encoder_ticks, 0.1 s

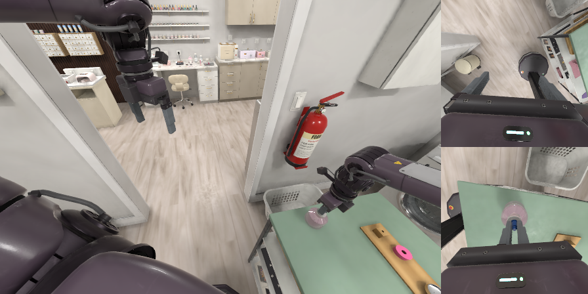R joints 100 29 -120 79 -67 12 -92, 557 -193 963, 0 -1 -100, 79 -61 1, 11. L joints 9 144 10 111 -84 57 115, 357 367 1311, 0 0 -100, 0 -100 0, 110. Torso joints 814. Base. Camera 130 40 1533, 66 35 -66, 47 -88 0
3185,2379,684,2951,1285,2189,1004,11,2145,3690,2163,3308,1092,2697,3356,110,814,0,0,2048

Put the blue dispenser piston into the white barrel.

3185,2378,684,2951,1285,2189,1004,23,2145,3690,2163,3308,1092,2697,3356,110,814,0,0,2048
